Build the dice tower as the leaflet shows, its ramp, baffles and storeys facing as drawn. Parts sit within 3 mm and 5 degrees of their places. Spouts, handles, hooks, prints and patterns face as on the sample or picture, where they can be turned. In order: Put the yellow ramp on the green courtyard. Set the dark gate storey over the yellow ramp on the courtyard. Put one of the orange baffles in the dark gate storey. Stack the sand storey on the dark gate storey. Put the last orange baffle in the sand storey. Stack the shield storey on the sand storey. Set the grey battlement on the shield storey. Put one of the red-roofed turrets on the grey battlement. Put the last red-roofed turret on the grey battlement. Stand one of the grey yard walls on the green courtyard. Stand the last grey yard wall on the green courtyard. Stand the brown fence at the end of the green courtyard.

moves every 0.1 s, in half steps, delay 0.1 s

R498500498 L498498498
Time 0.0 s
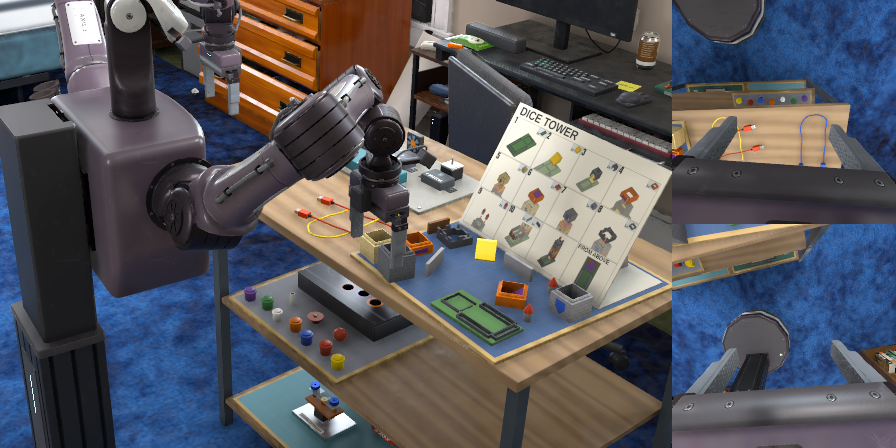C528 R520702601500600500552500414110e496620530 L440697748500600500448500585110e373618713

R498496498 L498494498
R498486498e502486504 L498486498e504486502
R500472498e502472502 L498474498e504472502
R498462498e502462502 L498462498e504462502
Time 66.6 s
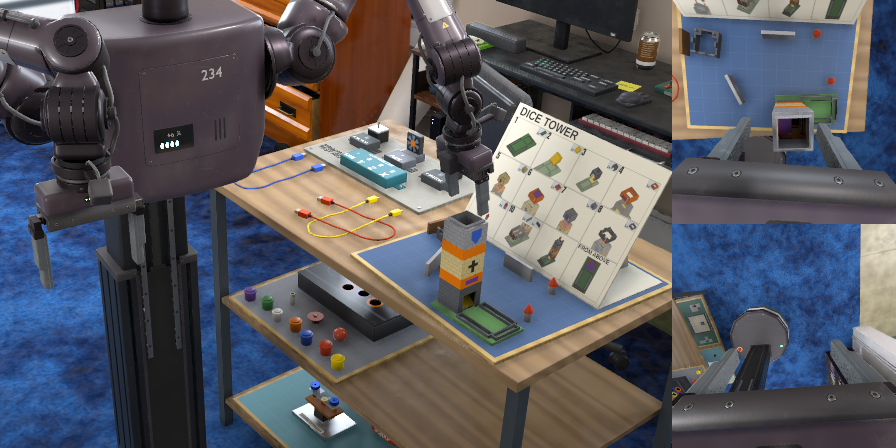C528 R425663515500600500415500447110e354581538 L566705656516598509548500412078e522581684

L504482590496554512500e452484511
L504500592498556514500
L504520588498556514500
L502538584500556514500
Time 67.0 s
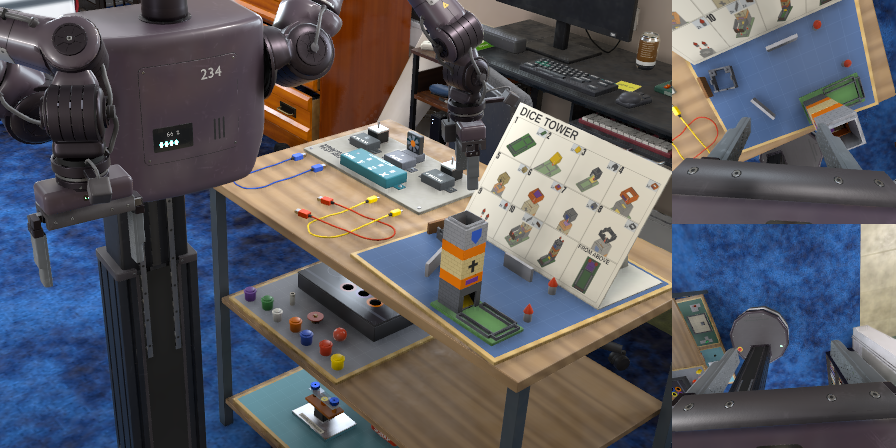C528 R425663516500600500415500447110e354581538 L567703674509600501514500401078e511578688

L502550580502556514500
L500560576504556512500e566532485
L500564572506554512500e570538483
L501566570506554512500e570548485
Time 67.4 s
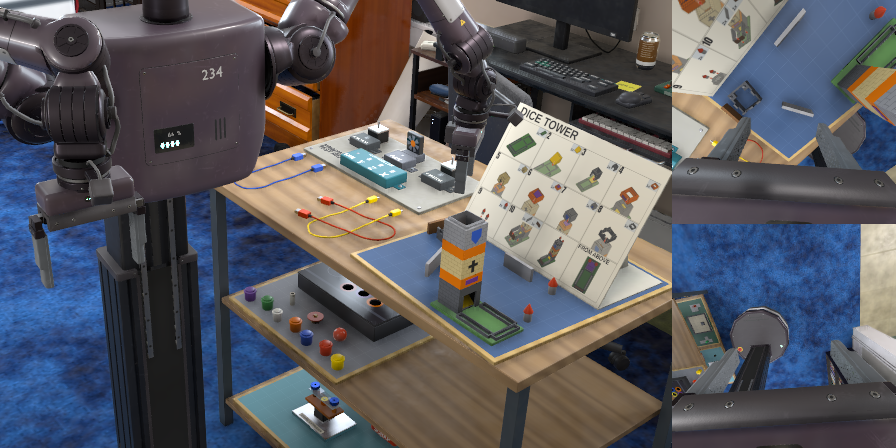C528 R425663515500600500415500447110e354581538 L568716693497600501466500406078e522583686

L501570566506554510500e564556489
L499574560508554510500e560564491
L501574556510554508500e554568491
L501572550512552508500e546568491
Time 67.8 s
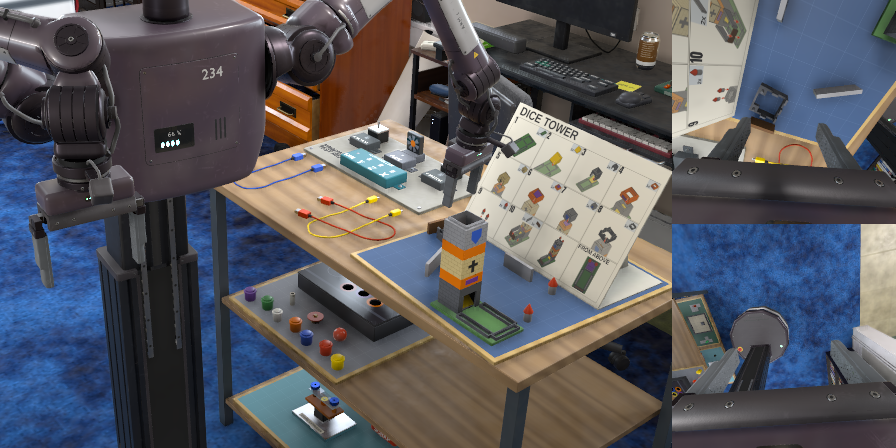C528 R425663515500600500415500447110e354581538 L569732708490599509430499428078e537595683

L499568540512546506500
L499556526508536504500
L498540514506526502500
L498520504504514500500
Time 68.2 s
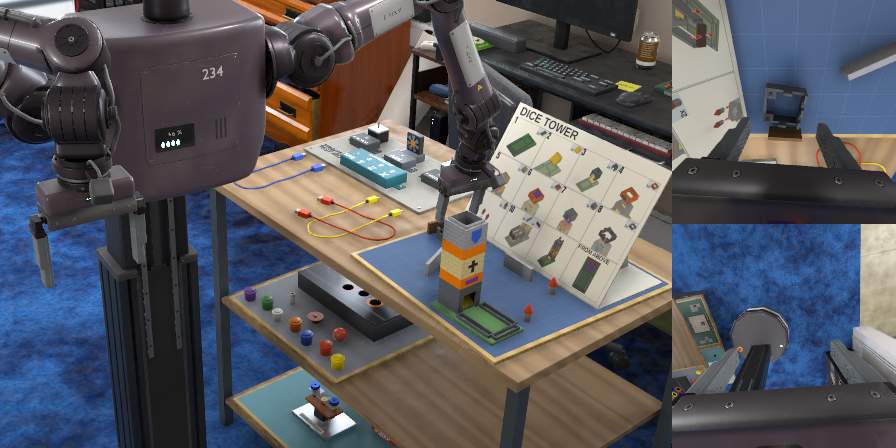C528 R425663515500600500415500447110e354581538 L569745715489598518412499452078e545610682

hold
L498498500
hold
L498500502
L498514502
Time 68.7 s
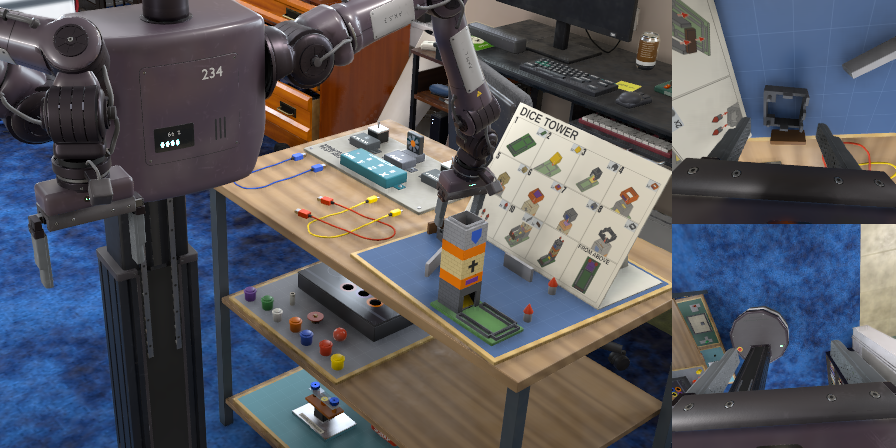C528 R425663515500600500415500447110e354581538 L569748716490597521410500457078e546612682

L496526504
L496534504
L498536502
L498532500
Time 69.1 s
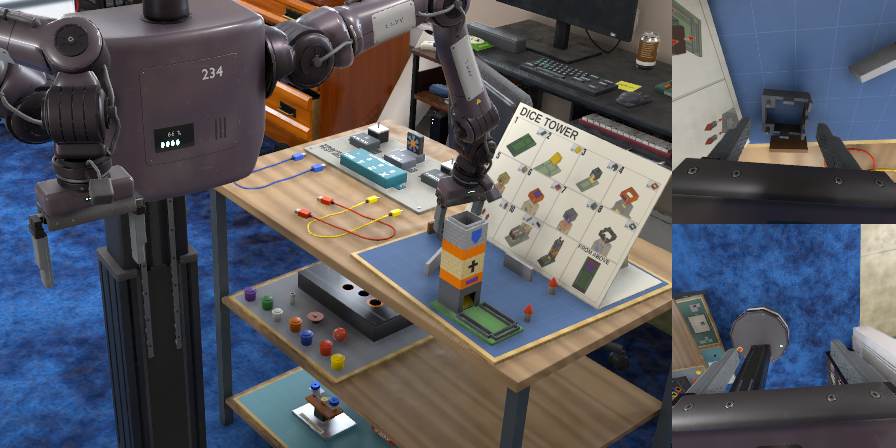C528 R425663515500600500415500447110e354581538 L569753716490597520410500457078e547617682

L498522500
L498512500
hold
hold
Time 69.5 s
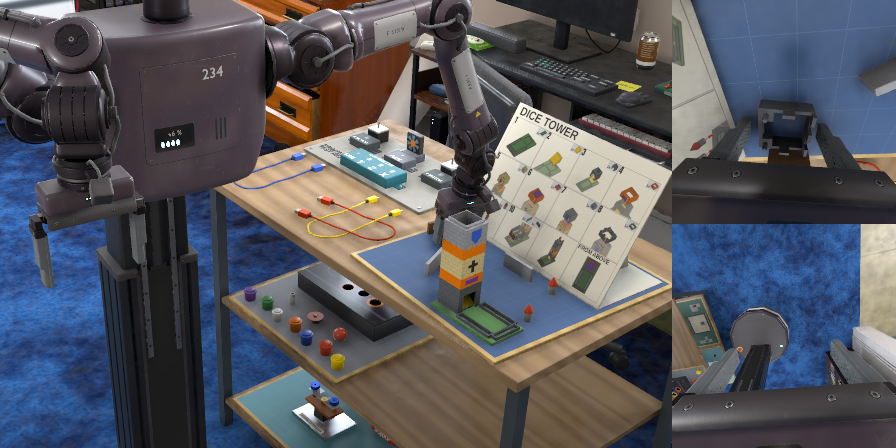C528 R425663515500600500415500447110e354581538 L569759716490597520410500457078e548622682

hold
L498498502500500498476
hold
hold
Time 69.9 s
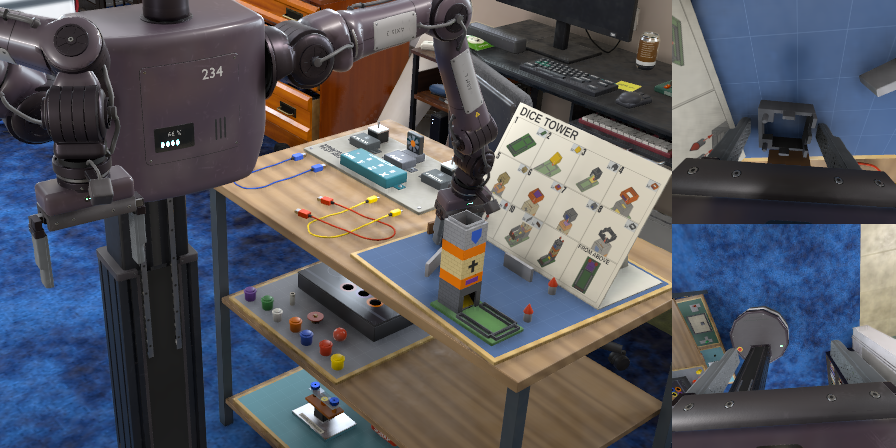C528 R425663515500600500415500447110e354581538 L569759716491597521410501457078e548622682

hold
hold
hold
hold
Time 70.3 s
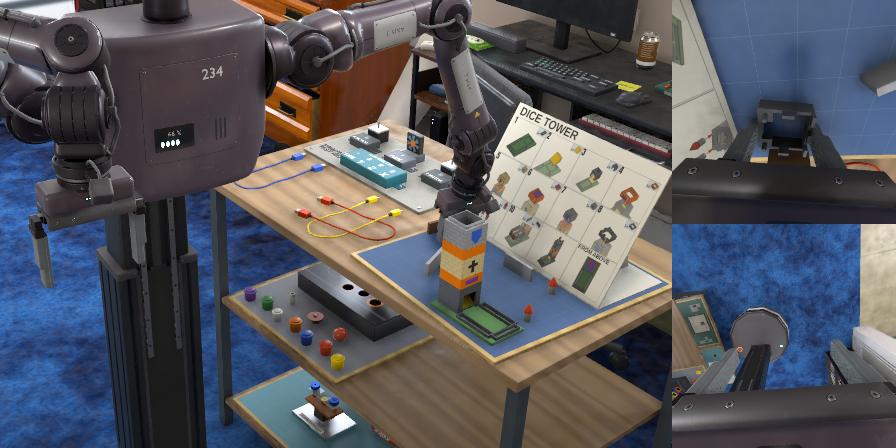C528 R425663515500600500415500447110e354581538 L569759716491597521410501457058e548622682

hold
L498484498500496500500
L496460496500488500500
L496436490500476498500
L495416476500460498500
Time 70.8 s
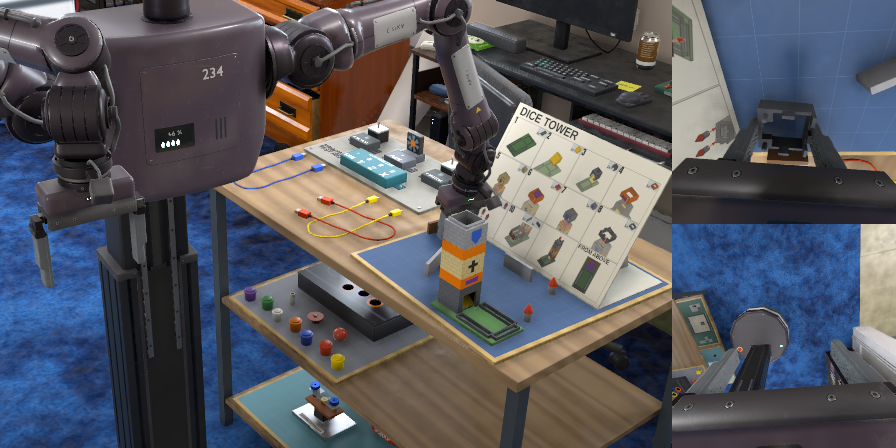C528 R425663515500600500415500447110e354581538 L569755716490597520412501453057e548618682

L493408464500450498500
L493410456502448498500e466430505
L495414448502446500500
L495416444502446500500
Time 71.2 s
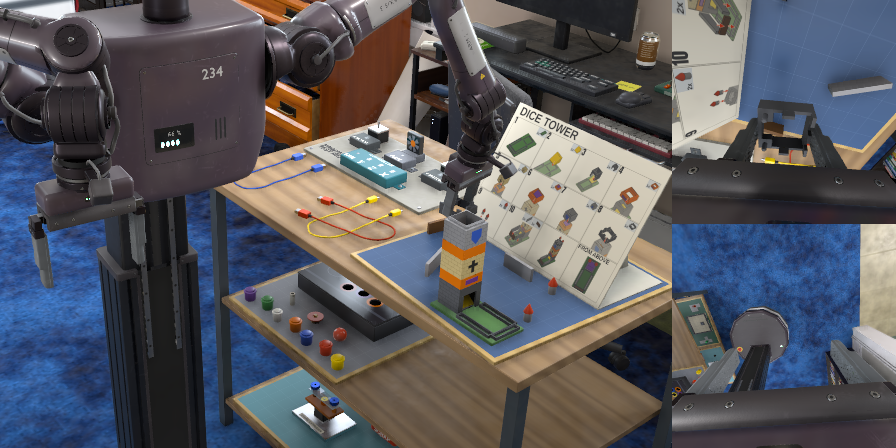C528 R425663515500600500415500447110e354581538 L568736708486598517433503426057e542602682

L493418442502446500500
L493420436502446500500
L493424432502448500500
L494428428502448500500
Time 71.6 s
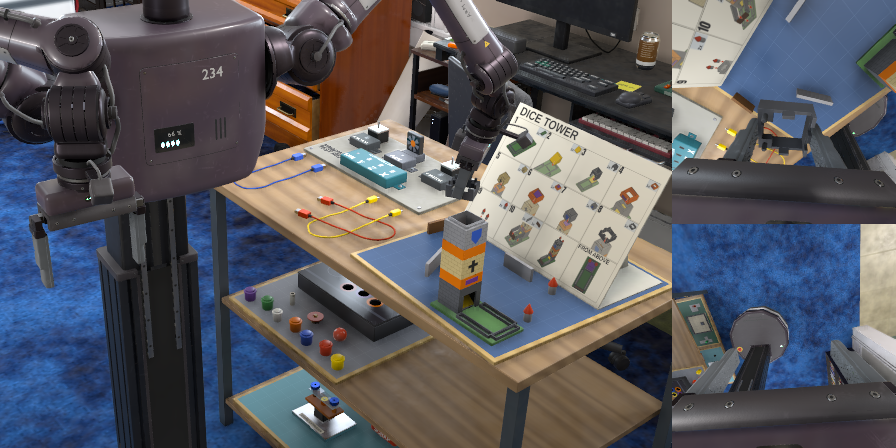C528 R425663515500600500415500447110e354581538 L568718695480597511469505405057e533589683

L492434424502446500500
L492444418502446500500
L494464410502446500500
L494486402502446502500
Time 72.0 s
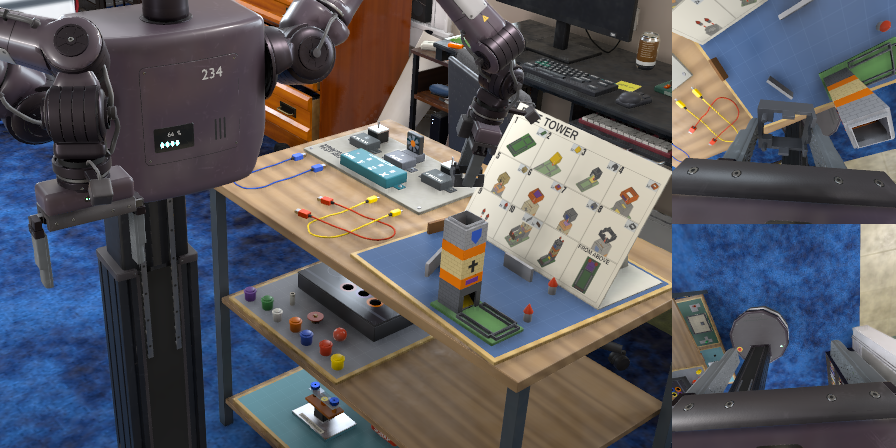C528 R425663515500600500415500447110e354581538 L566703678478597505510507401057e525583684

L494504402502448502500
L494514408502452502500
L496518428502458500500
L495522450500468500500
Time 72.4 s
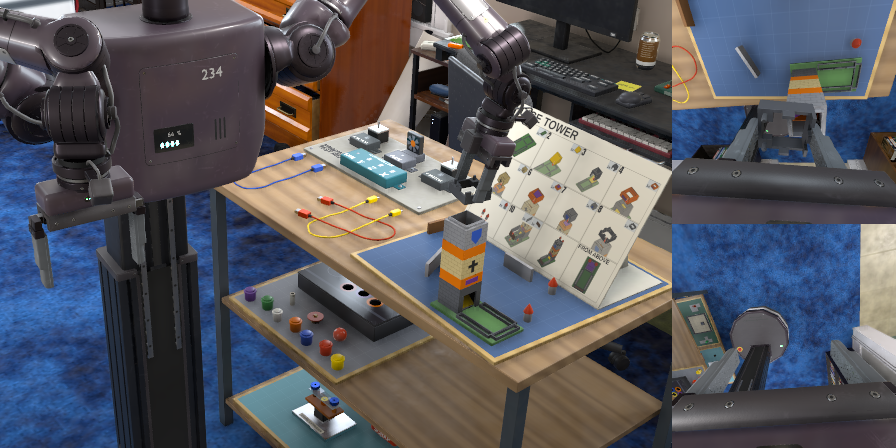C528 R425663515500600500415500447110e354581538 L565703656476597497547509412057e528589688

L495516472500480500500
L496506490
hold
hold
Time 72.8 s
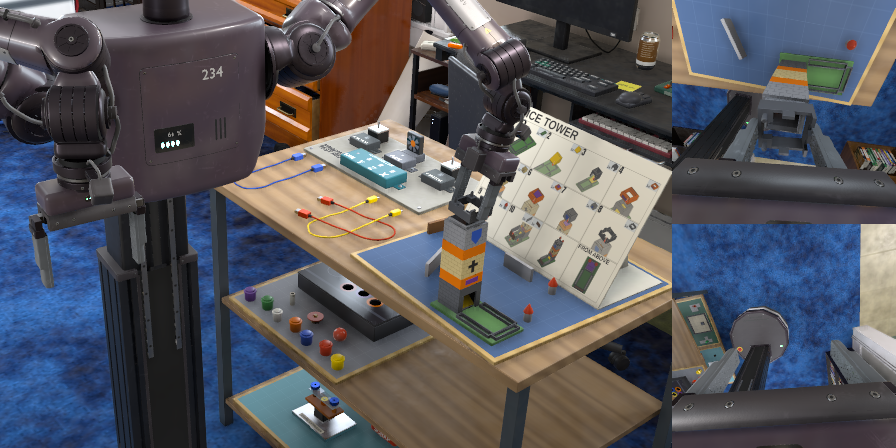C528 R425663515500600500415500447110e354581538 L565707648477597494561510421057e531594689

L494506500
L492512500
L494510500
L496506500
